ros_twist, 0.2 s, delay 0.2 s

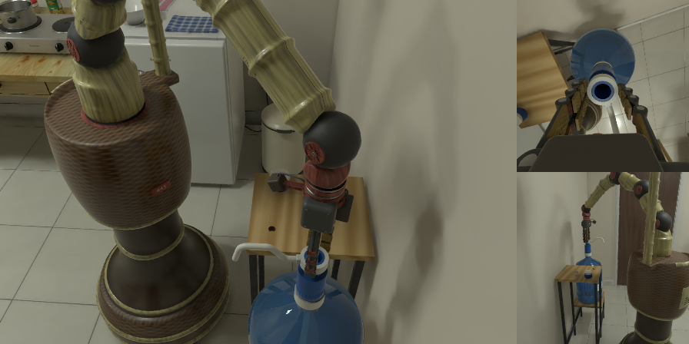R 719 52 199, 0 0 -100, 49 -87 0, 52. Base. Camera 1001 -329 853, -55 48 -69, 66 75 -1

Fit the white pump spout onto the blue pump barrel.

twist: {linear: {x: -0.003, y: 0.002, z: -0.044}, angular: {x: 0.00, y: 0.00, z: 0.00}}
gripper: {position: 0.044}
cmd_vel: {linear: {x: 0.000, y: 0.000}, angular: {z: 0.00}}
